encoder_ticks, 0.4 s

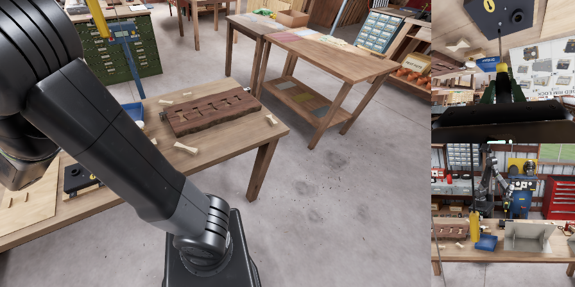R joints -72 30 102 -70 51 -62, 392 435 229, 79 6 -62, -7 100 0, 32. Torso joints 483. Base. Camera -92 -7 663, 66 -9 -74, -13 -99 0
1225,2391,3207,1247,2627,1338,32,483,0,0,2048

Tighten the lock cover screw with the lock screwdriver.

1224,2404,3206,1236,2621,1350,23,483,0,0,2048
